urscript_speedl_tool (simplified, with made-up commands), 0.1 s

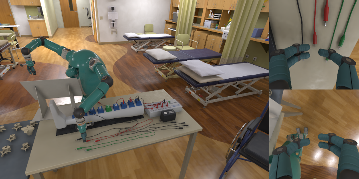R -998 653 1437, 2 100 0, -78 2 62, 19, tips 0 -18 130, 12 17 131, -12 18 130. L -349 877 816, 1 100 0, 36 0 -93, 19, tips 0 19 129, 12 -18 130, -12 -18 130. Base. Camera 912, 1 49 87, 100 -2 0

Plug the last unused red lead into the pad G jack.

right: speedl(in_tool([0.000, 0.000, 0.000, 0.00, 0.00, 0.00]), a=5)
right: rq_move(217)
right: set_thumb([0.000, 0.000, 0.000])
right: set_index([0.000, 0.000, 0.000])
right: set_middle([0.000, 0.000, 0.000])
left: speedl(in_tool([0.069, 0.000, 0.090, -0.09, 0.01, -0.18]), a=5)
left: rq_move(216)
left: set_thumb([0.000, 0.000, 0.000])
left: set_index([0.000, 0.000, 0.000])
left: set_middle([0.000, 0.000, 0.000])
set_base([0.000, 0.000, 0.00])
